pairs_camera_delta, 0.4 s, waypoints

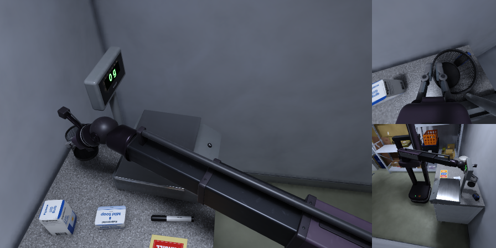R -356 57 829, -73 20 65, 38 -67 64, 6. Camera 830, -1 -69 -72

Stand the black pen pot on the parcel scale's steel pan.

position x=+126 y=+21 z=-56 rotation rx=+2.9 ry=-5.1 rz=+4.9 grip=-6
